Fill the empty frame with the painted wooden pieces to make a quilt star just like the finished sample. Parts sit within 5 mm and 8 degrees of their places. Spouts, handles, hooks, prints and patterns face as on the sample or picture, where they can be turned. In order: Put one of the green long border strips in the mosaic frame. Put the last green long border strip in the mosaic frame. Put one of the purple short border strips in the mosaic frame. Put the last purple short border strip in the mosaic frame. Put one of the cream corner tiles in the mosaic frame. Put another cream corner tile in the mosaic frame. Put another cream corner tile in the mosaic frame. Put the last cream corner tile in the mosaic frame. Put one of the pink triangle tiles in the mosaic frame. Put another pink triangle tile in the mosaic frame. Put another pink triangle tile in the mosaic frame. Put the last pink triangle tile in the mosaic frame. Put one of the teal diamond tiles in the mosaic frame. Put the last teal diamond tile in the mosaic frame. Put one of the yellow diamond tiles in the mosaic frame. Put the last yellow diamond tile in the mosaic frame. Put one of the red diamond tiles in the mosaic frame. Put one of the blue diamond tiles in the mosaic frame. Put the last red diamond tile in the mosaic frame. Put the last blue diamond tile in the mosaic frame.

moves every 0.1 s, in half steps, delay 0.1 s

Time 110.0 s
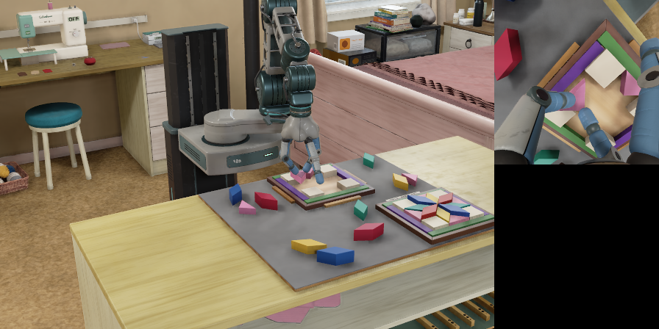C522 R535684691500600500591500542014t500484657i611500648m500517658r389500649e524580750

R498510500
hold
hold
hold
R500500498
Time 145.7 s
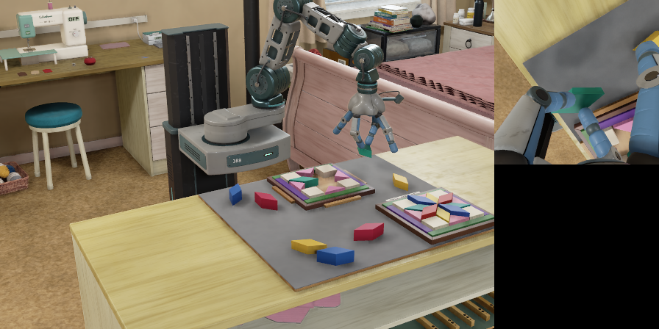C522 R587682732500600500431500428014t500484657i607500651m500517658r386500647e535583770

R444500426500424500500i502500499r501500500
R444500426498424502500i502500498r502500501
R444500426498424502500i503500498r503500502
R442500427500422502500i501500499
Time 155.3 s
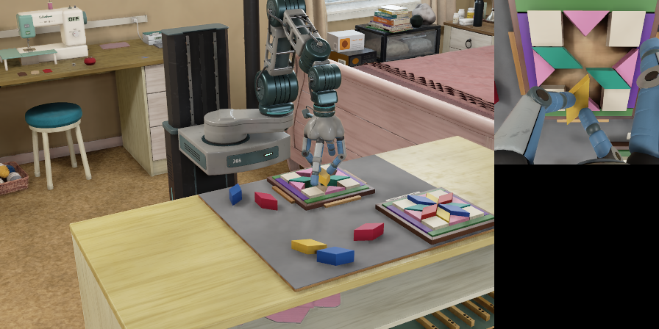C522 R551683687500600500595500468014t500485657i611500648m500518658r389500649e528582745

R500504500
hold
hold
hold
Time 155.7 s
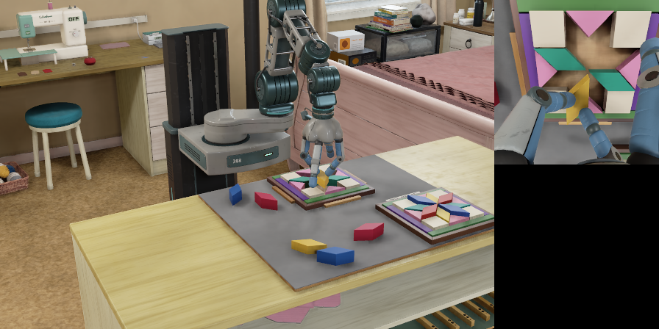C522 R550684687500600500595500468014t500485657i611500648m500518658r389500649e529582745

hold
R500502500
R500508500
R500516500
R500524500
R500526500
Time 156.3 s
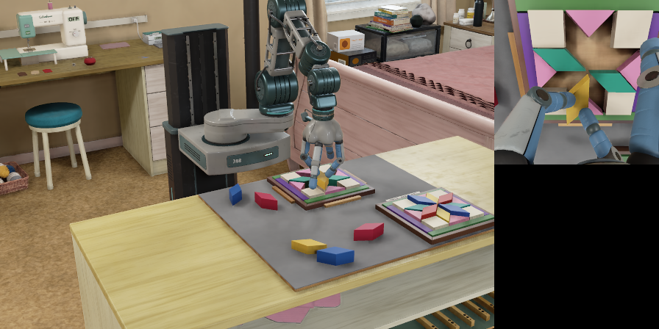C522 R550686687500600500595500468014t500485657i611500648m500518658r389500649e529582744

R500524500e505508492
R500518500e505510494
R500512500e504508496
R500506496
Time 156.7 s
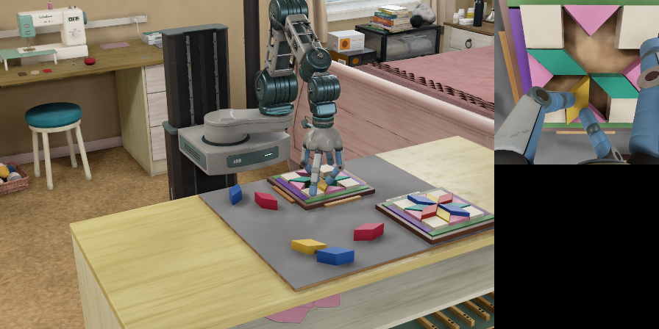C522 R550691687500600500595500468014t500485657i611500648m500518658r389500649e530584742

hold
Rt500503499r499500499
Rt500501499i504500497m500496498r496500497
Rt500498499i509500493m500500499r491500493
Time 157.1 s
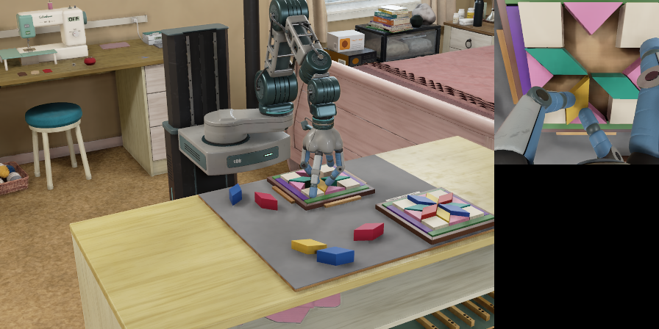C522 R550692686500600500595500468014t500484658i611500648m500517658r389500649e530584741

Rt500496500i512500491m500503500r488500491
Rt500496500
Ri506500495
Rr498500498
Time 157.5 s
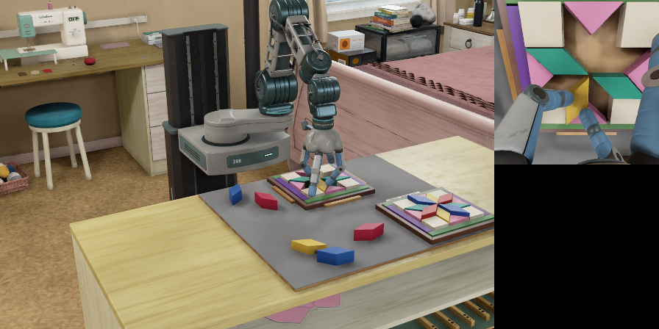C522 R550692686500600500595500468019t500481657i622500640m500519657r378500640e530584741

hold
hold
R500492498
R500486496
R497480486500494500500
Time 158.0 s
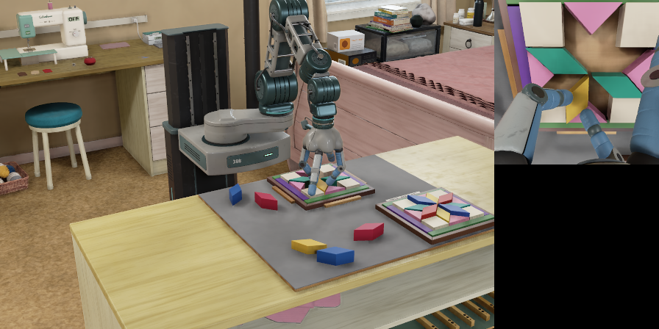C522 R550691686500600500595500468021t500480657i624500638m500520658r376500638e530584742

R494480472500488500500
R487486443500476500500
R483496417502464500500
R479502397502456500500
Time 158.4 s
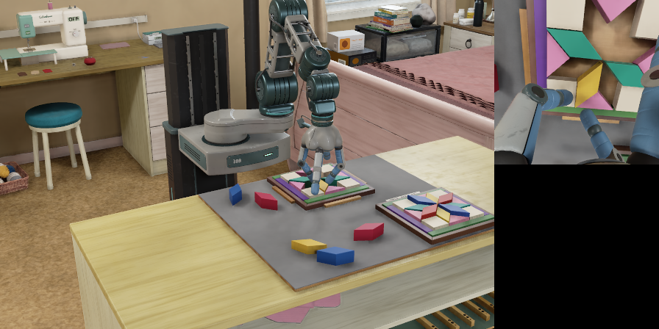C522 R548687678500600500598500480021t500480657i624500638m500520658r376500638e530584738

R477502390500452500500
R474500388498450498500
R476500388498450498500
R476500388500452500500
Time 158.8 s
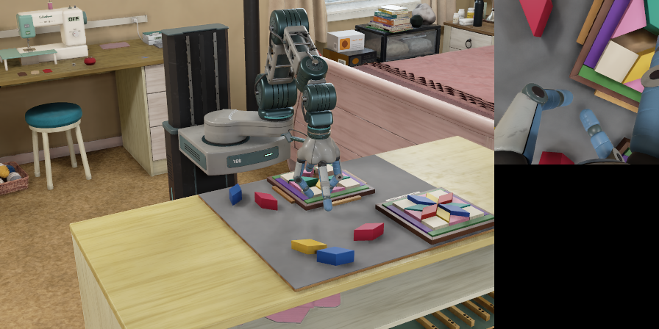C522 R544687655500600501599500515021t500480657i624500638m500520658r376500638e529589719

R476500388498452500500
R476500388498452498500e487548413
R476500388498452498500e484552411
R477500390498452500500
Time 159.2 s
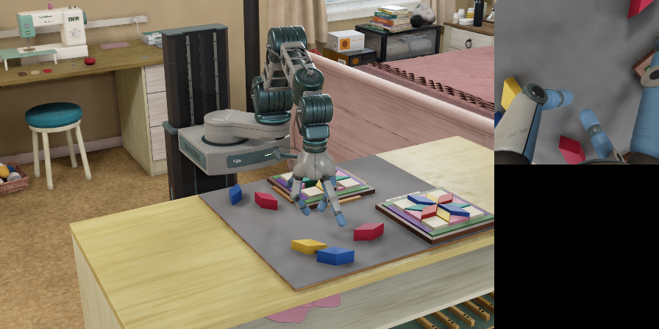C522 R539687631500600501587500549021t500480657i624500638m500520658r376500638e527597700

R477502392498452500500
R480502407498460498500
R486502429498470498500
R492502456498482500500
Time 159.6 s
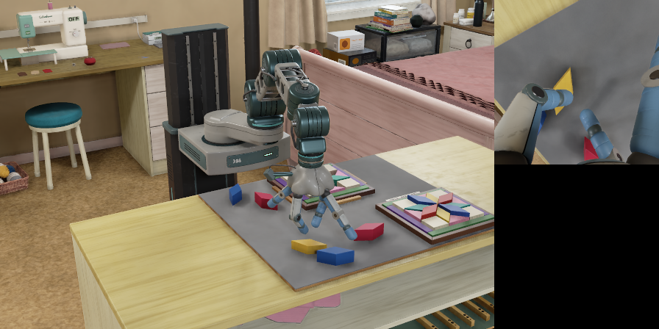C522 R535688610500600501568500573021t500480657i624500638m500520658r376500638e522609681

R496502480498492500500
R499500494
hold
hold
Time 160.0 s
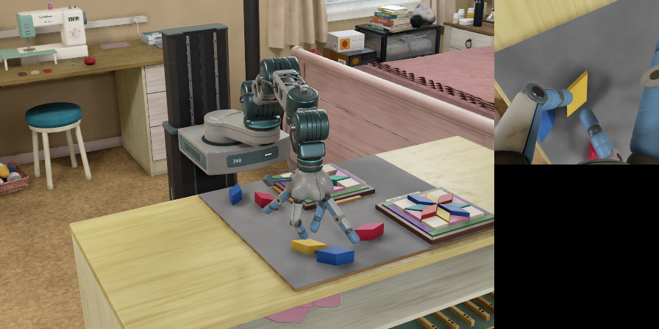C522 R534688606500600500563500577021t500480657i624500638m500520658r376500638e520613676

hold
hold
R500504500
R500510500
R500518500
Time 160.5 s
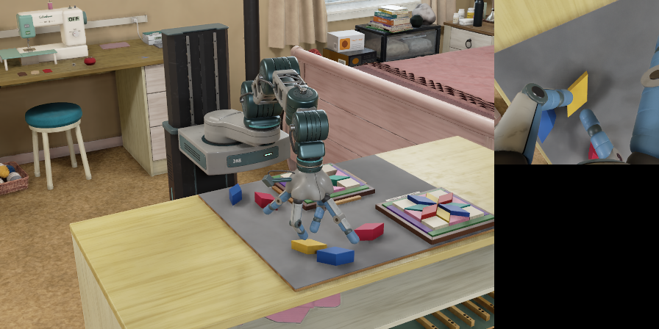C522 R534689606500600500564500577021t500480657i624500638m500520658r376500638e520613676

R500524502
R500520502
R500512500
R500506500
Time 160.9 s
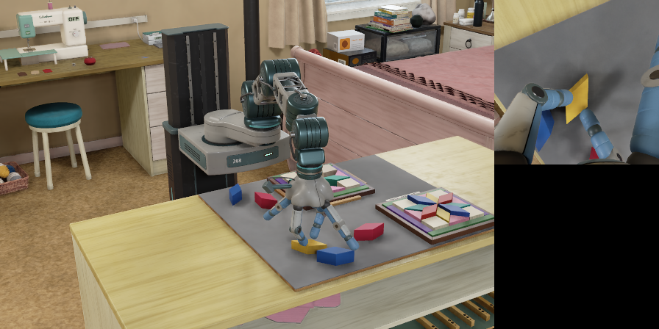C522 R534693606500600500564500577021t500480657i624500638m500520658r376500638e521614676

hold
R500500500
Rt500505500m500495500
hold
Rt500505500m500495500
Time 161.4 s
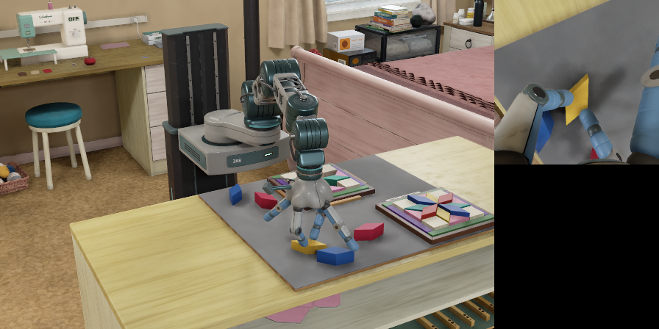C522 R534693606500600500564500577018t500482657i624500638m500519658r376500638e521614676

Rt500501500m500494500
Rt500501499m500498499
Rt500504498i499500501m500494497r501500501
Rt500508496i496500504m500490494r504500503
Rt500509496i493500506m500487493r507500506
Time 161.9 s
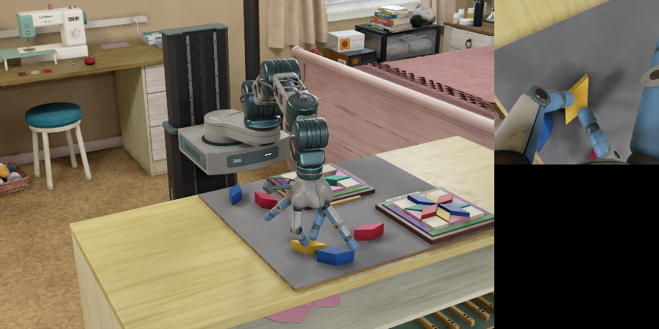C522 R534693606500600500564500577014t500483658i624500638m500516658r377500639e521614676

Ri493500506r507500506
Ri493500505r507500505
Ri493500505r507500505
Ri493500505r507500505
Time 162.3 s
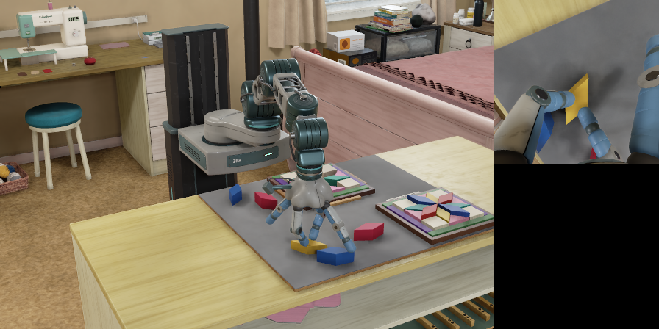C522 R534693606500600500564500577014t500483658i615500645m500516658r385500646e521614676

Ri493500505r507500505
Ri493500505r507500505
R500498500t500508496i493500504m500489494r507500504
R500490500t500507497m500490495r504500502
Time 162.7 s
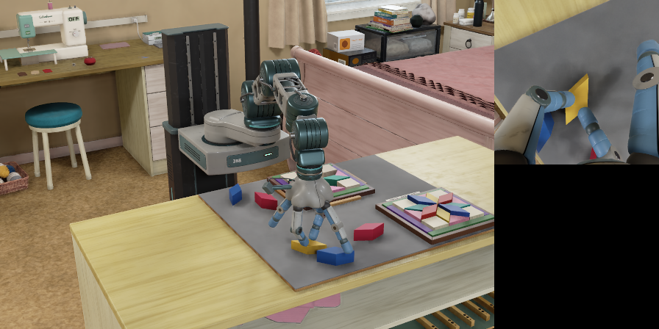C522 R534693606500600500564500577014t500483658i607500651m500516658r393500651e521614676

R500472500t500506498i498500501m500492496r501500501
R500450500t500505498i499500501r501500500
R501446508500502500500i500500499m500493497r499500499
R502460524500508500500i502500499r496500497
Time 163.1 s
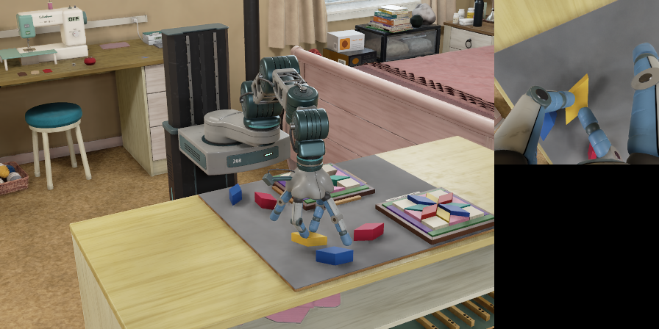C522 R534686606500600500564500577014t500483658i604500653m500516658r396500653e520612676

R508476549500516500500i503500498r497500498
R513488577500526500500t500504498i504500498m500494497r497500498e520452571
R516496599502534500500i503500498e524450588
R518500613502538500500i503500498r498500499
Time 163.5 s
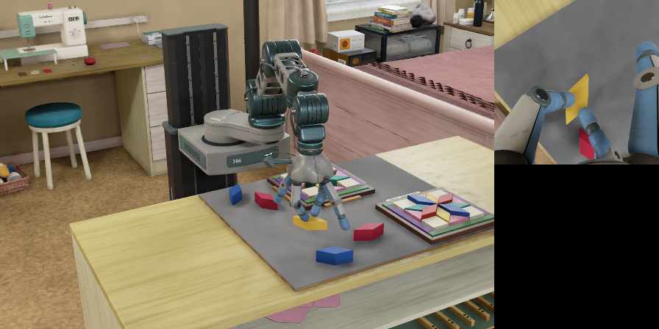C522 R536682618500600499574500567014t500484658i607500651m500517658r393500651e522604686

R518500617500538500500i503500498r498500499
R518500617500540502500
R518498617502540502500r498500499
R518500617502540502500i501500499
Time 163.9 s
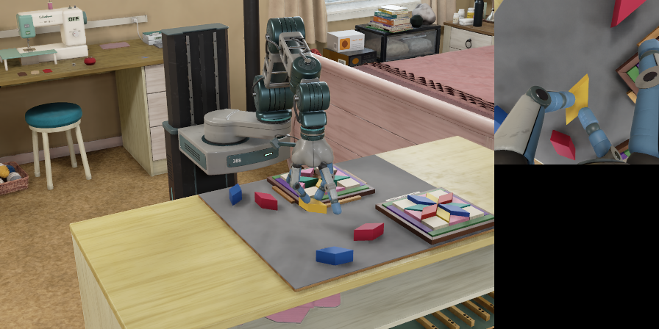C522 R539682643500600499590500543014t500484658i609500649m500517658r390500649e526593707

R518500617502538500500i501500499
R518498617502538500500i501500499r499500499
R518498617502540500500
R518500617502540502500
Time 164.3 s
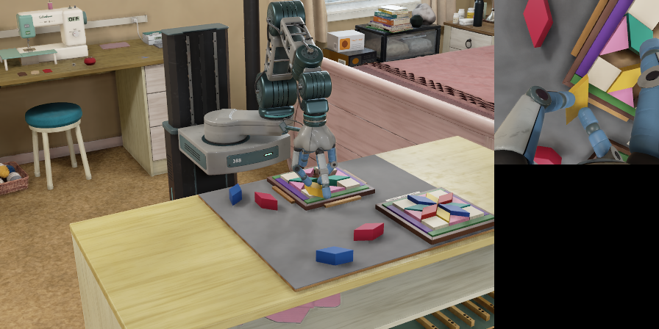C522 R543682667501600499599500516014t500484658i610500648m500517658r389500648e527585728

R518500617502538502500
R518500615502538500500
R517500611502538500500
R517498607502536500500
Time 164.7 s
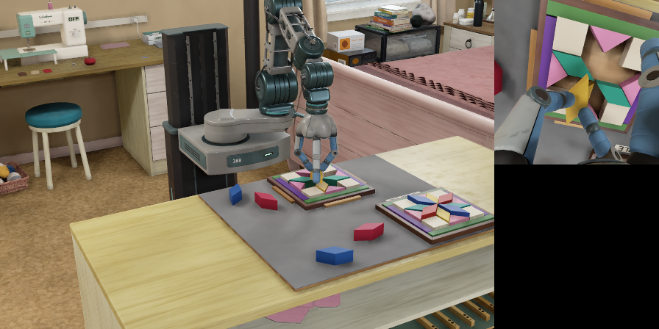C522 R547682692500600499599499487014t500484658i611500648m500517658r388500648e526580749

R513502587502530500500
R509508559502520500500
R505512532502512500500
R501512512
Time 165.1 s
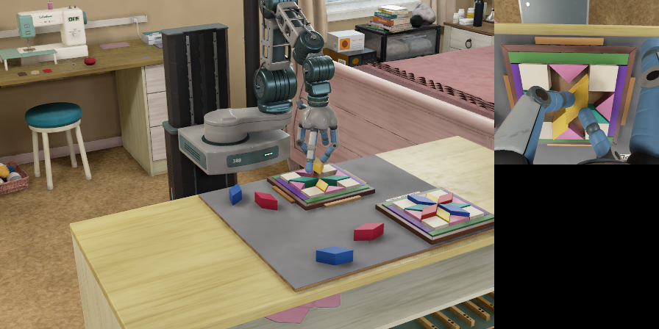C522 R549683708500600499595499468014t500484658i611500648m500517658r388500648e524579764

R500508504
hold
hold
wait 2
R500502498
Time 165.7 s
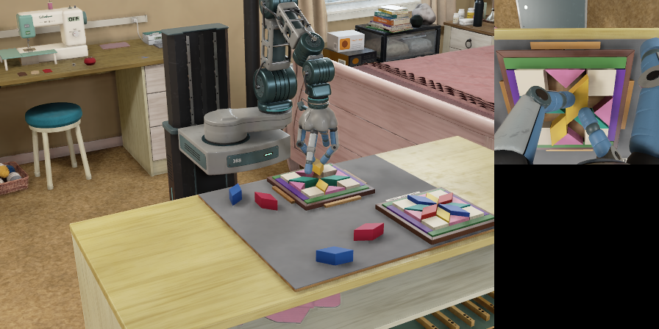C522 R549684709500600500594500467014t500484658i611500648m500517658r388500648e524579764

R500508500
R500516500
R500522500
R500526498
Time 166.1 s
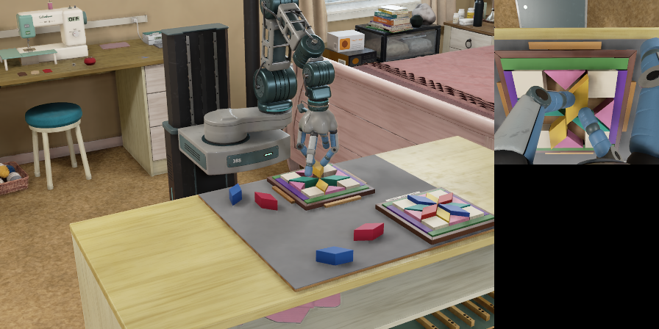C522 R549687709500600500594500467014t500484658i611500648m500517658r388500648e524579763

R500524500
R498520500
R498512502
hold
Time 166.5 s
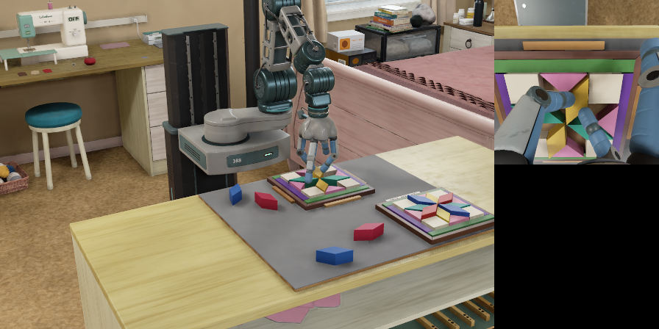C522 R549691709500600500594500467014t500484658i611500648m500517658r388500648e526580759

R500500502
R500502502i501500500m500494497
Rt500502499i504500498m500496498r497500498
Rt500498500i509500493m500500499r492500494
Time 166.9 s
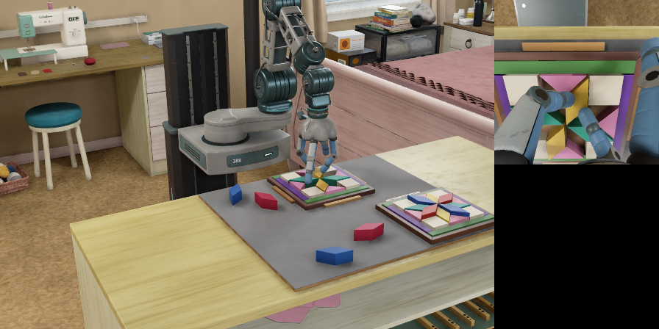C522 R549692709500600500594499467014t500484658i612500648m500517658r388500648e526580759

Rt500496500i510500492m500503500r489500491
Rm500504500r490500492
R500500500t500496500i506500495m500505500r494500495
Rt500498500
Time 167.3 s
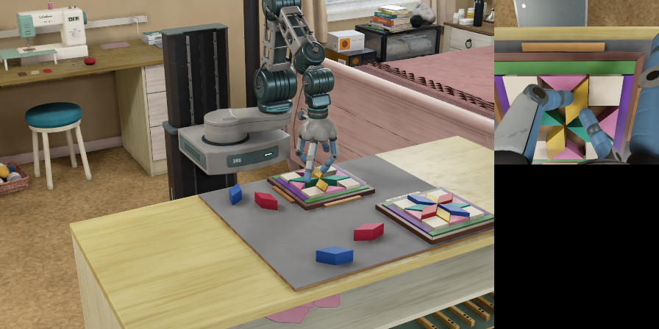C522 R549692710500600500594500467019t500480657i621500641m500519657r377500639e526580759

Rm500502500
Rt500501500m500499500
Rm500499500
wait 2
R500492500
R498482496500498500500
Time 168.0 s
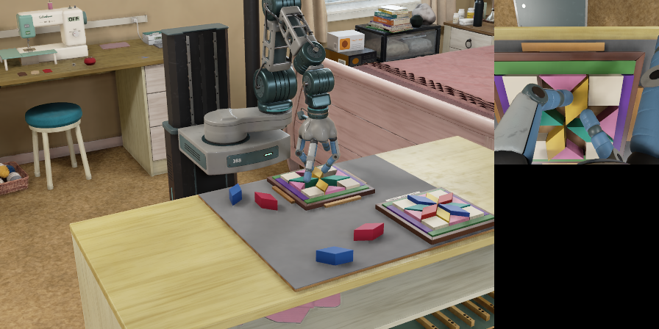C522 R549692710500600500594500467021t500480657i624500638m500520657r376500638e526580759

R485478485500492500500
R469480470500484500500
R447488446500472502500
R427494426500462502500e498508454
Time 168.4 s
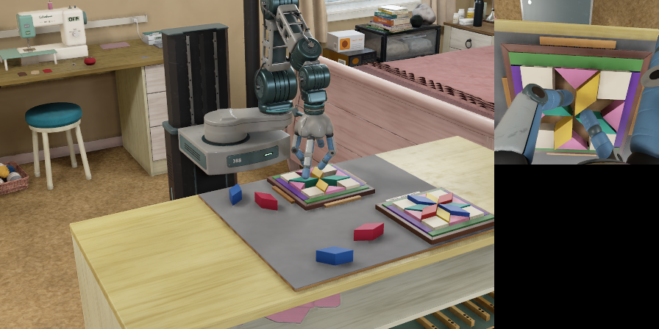C522 R545687705501600500597499475021t500480657i624500638m500520657r376500638e524579760

R414498413500456500500
R410498411500454500500
R410498407500454500500
R412498409500454500500
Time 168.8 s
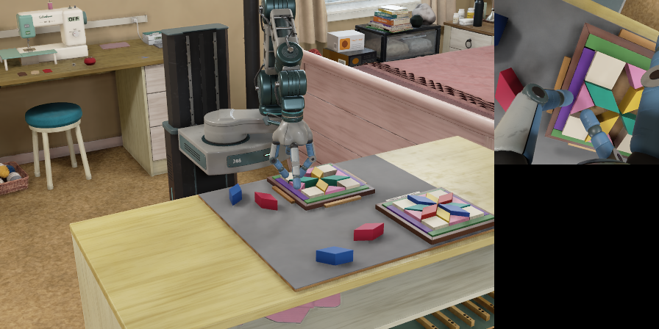C522 R527687687500600500600500507021t500480657i624500638m500520657r376500638e523580748

R419496419498458500500
R432498429498464502500
R456498454498474502500
R476500476498486500500
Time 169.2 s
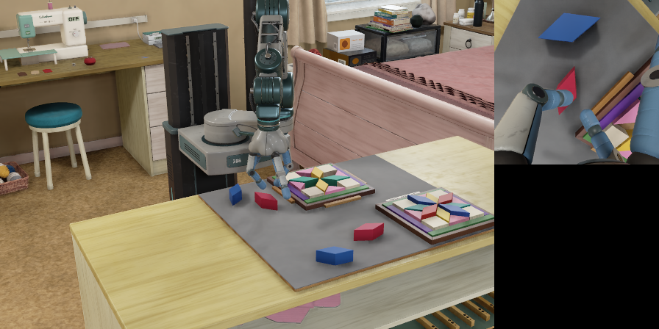C522 R512686671500600501594500535021t500480657i624500638m500520657r376500638e518582732

R491498493
R498500498
R500500498500500502500
R500500500
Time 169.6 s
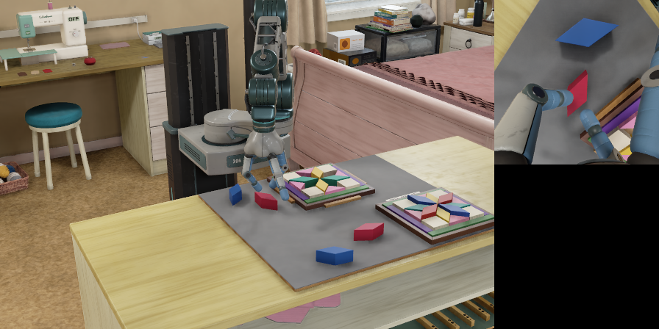C522 R510686669500600500592500538021t500480657i624500638m500520657r376500638e517583730

hold
hold
R500504500
R502508500
R502518500
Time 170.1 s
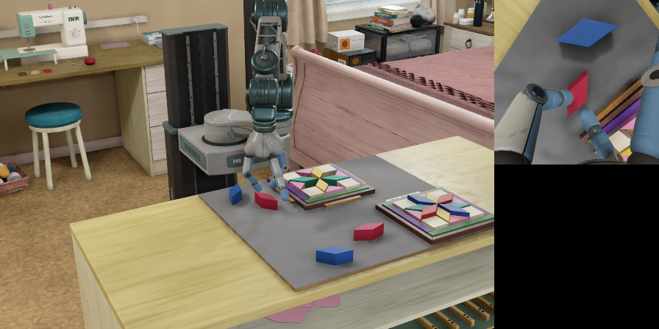C522 R510687669500600500592500539021t500480657i624500638m500520657r376500638e517583729

R500524502
R500522502
R500514500
hold
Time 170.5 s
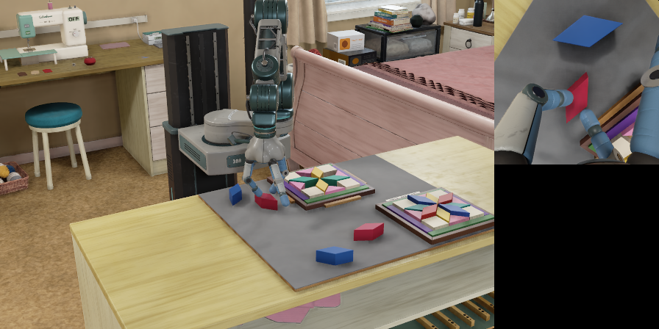C522 R510691669500600500592500539021t500480657i624500638m500520657r376500638e517584727

hold
Rt500505500m500495500
hold
Rt500505500m500495500
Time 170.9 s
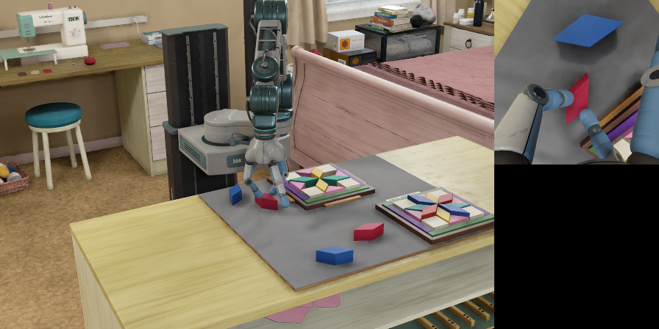C522 R510691669500600500592500539018t500482658i624500638m500519658r376500638e517584727

Rt500505500m500495500
Rt500501499m500498499
Rt500504497i499500501m500494496r501500501
R500504500t500507496i496500504m500489494r505500504
Rt500509495i493500506m500487493r507500506
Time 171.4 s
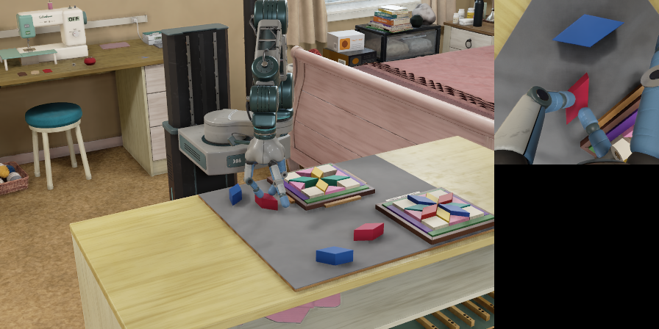C522 R510691669500600500592500539014t500484658i624500638m500517658r376500638e517584727

Rt500509496i493500506r507500506
Ri493500505r507500505
Ri493500505r507500505
Ri493500505r507500505
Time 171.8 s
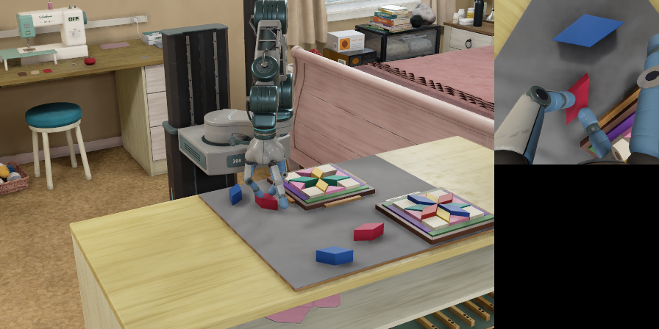C522 R510691669500600500592500539014t500484657i616500645m500517657r384500645e517584727

Ri493500505r507500505
Ri493500505r507500505
R500498500t500507497i493500504m500489495r507500504
R500490500t500506497i496500502m500491496
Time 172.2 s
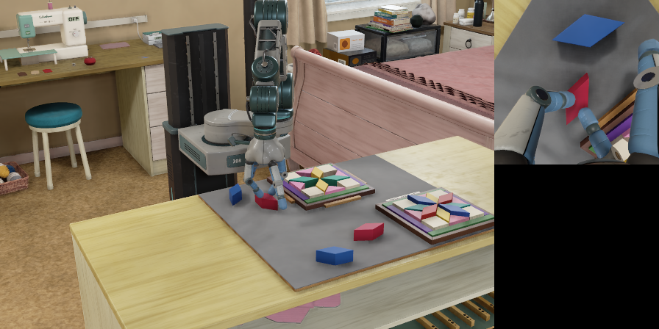C522 R510691669500600500592500539014t500484658i608500651m500517657r392500651e517584727

R500472500m500492496r502500501
R500452500t500505498i499500500m500493497r501500500
R504448504500506500500
R511458507500514500500t500504498i501500499m500493497r498500499
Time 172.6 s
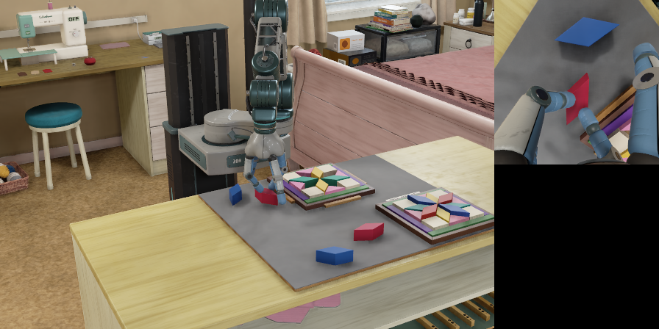C522 R510686669500600500592500539014t500484657i604500653m500517658r397500653e517583730

R523474514500530500500i503500498m500494497r496500498
R536490523500550500500i504500498r495500497
R549498530500566500500i504500498
R555500535502572498500i504500498r497500498
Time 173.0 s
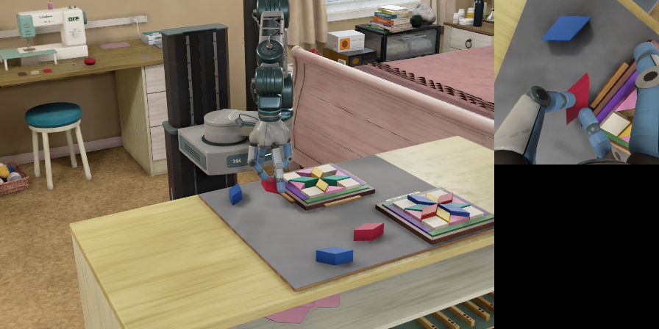C522 R514680672500600500598501518014t500484657i606500651m500517658r394500651e519581736

R557500535500576498500t500503499
R557500535500578500500
R557500537500578500500i501500499r498500499
R557500537500578500500i501500499
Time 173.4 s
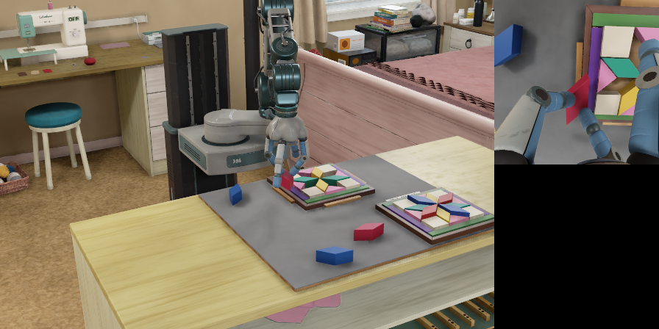C522 R526680679500600500593500464014t500484658i610500649m500517658r391500650e522580743

R555500535502576498500
R553500534502572498500r499500499
R542504527500558500500
R530508518500540500500
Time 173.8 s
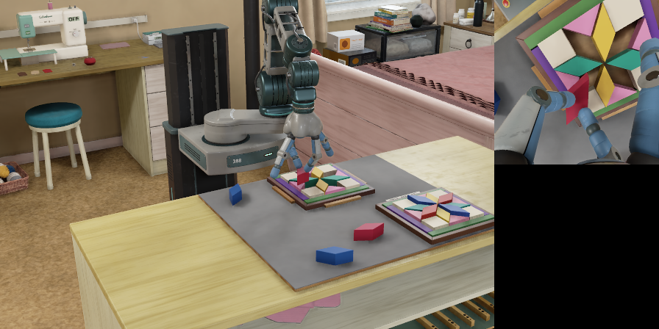C522 R538680687500600500561500421014t500484658i610500649m500517657r389500649e524580749

R515512511500524498500
R504510504
R500506500
hold
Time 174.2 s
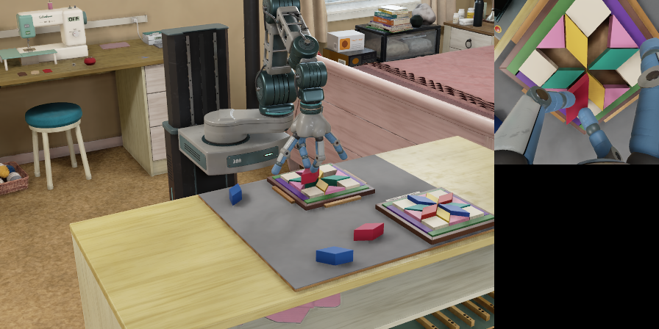C522 R542682690500600500543500410014t500484658i611500648m500517657r389500648e525580750

R500502500
hold
hold
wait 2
R500506500
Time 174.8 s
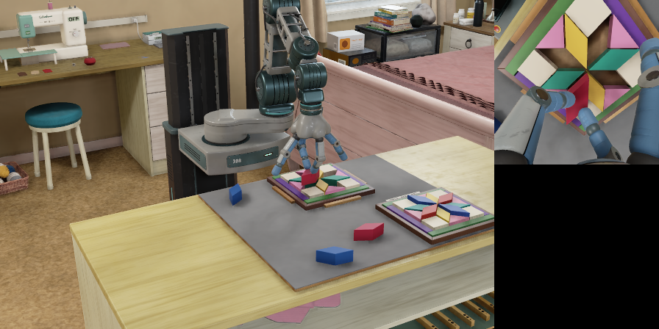C522 R542682690500600500544500410014t500484658i611500648m500517657r389500648e525580750

R500514500
R500522500
R500526498e507510489
R498524500
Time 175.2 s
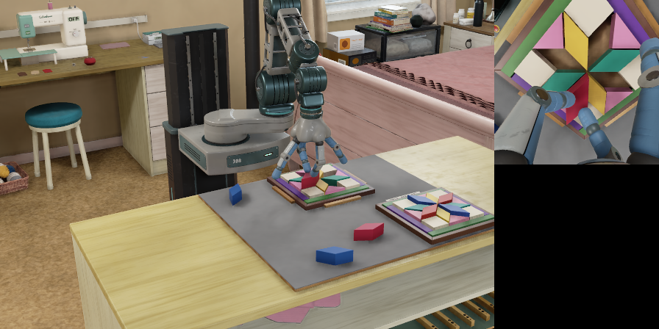C522 R542686690500600500544500410014t500484658i611500648m500517657r389500648e526581748

R500520502
R500514500
R500508498
hold
